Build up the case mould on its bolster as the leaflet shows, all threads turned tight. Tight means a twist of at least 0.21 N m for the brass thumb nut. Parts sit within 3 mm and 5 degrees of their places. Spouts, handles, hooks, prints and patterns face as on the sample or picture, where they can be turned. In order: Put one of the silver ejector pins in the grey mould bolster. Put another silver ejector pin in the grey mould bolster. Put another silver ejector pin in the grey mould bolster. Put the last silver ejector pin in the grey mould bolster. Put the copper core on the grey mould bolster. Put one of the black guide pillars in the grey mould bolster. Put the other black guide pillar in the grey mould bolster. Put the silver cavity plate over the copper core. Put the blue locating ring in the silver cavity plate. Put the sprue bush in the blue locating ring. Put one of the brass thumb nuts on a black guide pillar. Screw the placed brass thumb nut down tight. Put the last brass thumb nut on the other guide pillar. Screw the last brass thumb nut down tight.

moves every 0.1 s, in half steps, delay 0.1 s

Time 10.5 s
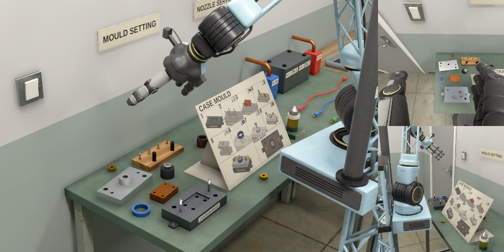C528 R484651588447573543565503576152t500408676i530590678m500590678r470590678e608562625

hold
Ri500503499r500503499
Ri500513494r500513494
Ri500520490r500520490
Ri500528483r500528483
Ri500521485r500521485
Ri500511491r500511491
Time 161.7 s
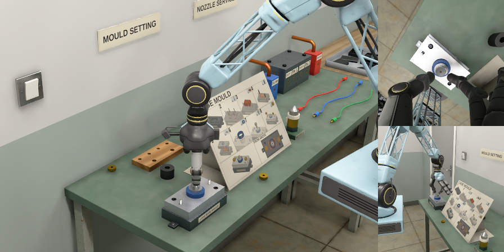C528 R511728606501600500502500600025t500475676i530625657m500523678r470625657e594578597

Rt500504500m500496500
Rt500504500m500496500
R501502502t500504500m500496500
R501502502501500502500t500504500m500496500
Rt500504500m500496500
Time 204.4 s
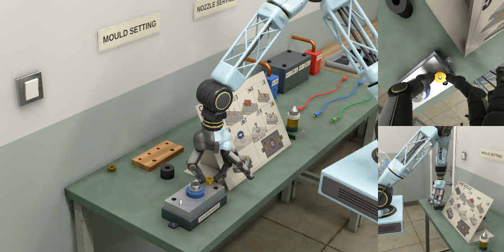C528 R523738620500600500599500514022t500475675i530620661m500520677r470620661e599591661

R502498499500548500500i500492506m500456475r500492506
R502498499500572500500t500529487i500492506m500458477r500492506
R502498499500588500500t500528488i500492505m500460478r500492505
R502498499500596500500t500527488i500492505m500461479r500492505
R502498499500598500500t500527489i500492505m500462480r500492505
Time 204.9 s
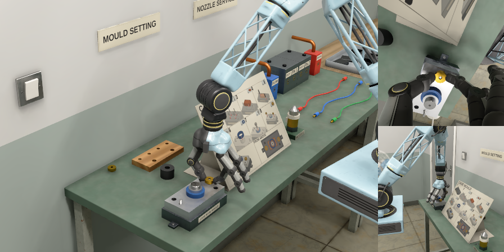C528 R523738620500600500585500448021t500475674i530608669m500520676r470608669e598586651

R502498499501598502500i500492505r500492505
R502498499501598502500t500526489i500492504r500492504
R500498500500600500500i500492504m500463481r500493504
R500498500500592500500t500525490i500494503m500464482r500494503
R500498500500558500500
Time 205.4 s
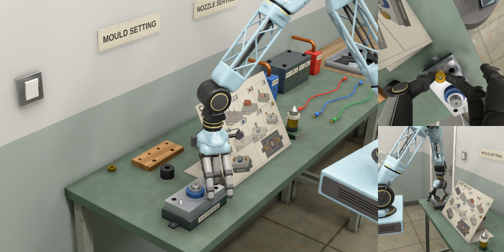C528 R523739619500600501510501401021t500475675i530596675m500520677r470597676e597582637

Rt500524490m500465482
R501498502500502500500t500523491m500467484
Rt500522491m500468484
R502498499t500517494m500475490
R502498499500498500500t500506498m500491497
R502496499500494500500t500499500m500500501
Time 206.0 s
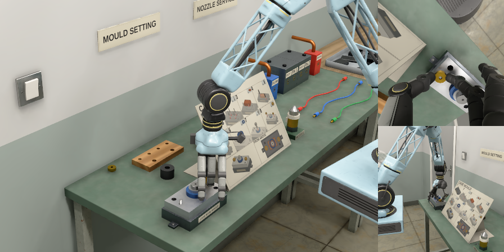C528 R523738619500600501502501400022t500475675i530595676m500520677r470595676e597581636

R502494499500482500500m500501500
R501492502500468500500
R501494502500442500500t500500499m500500499
R501498502500416500500t500498500m500502499
R501502502500404500500
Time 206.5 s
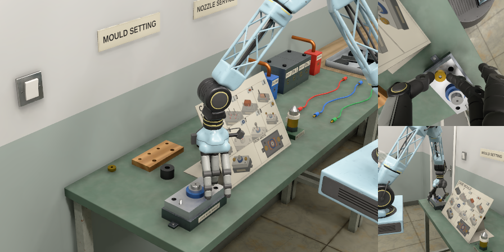C528 R523737619500600501536501407026t500473675i530595676m500522677r470595676e598582642

R501502502500404500500t500498500
R500502500500404500500i500514493m500503500r500513493
R498504501500404500500t500499501i500517491m500503501r500517491
R498504501500404500500i500517490m500503501r500519488
R500502503500402500500i500514490r500515489e502526548
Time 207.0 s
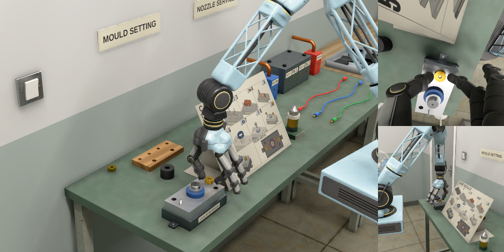C528 R523738620499600500596501472032t500470675i530608670m500526677r470608670e599588656

R501502502500414500500i500512491r500512491
R500502500500452500500i500510492r500509493
Rm500501500r500505496
Rt500499500
Rr500502498
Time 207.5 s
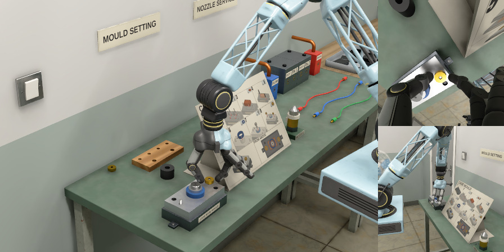C528 R523738620499600500598501521034t500470676i530623658m500527678r470623659e599592662

Rt500503500i500501499m500498500
Rt500505500m500496500
R503498500t500505500m500496500
R503500500500502500500t500501500m500499500
R501500502500504500500t500512496i500499500m500484494r500500499
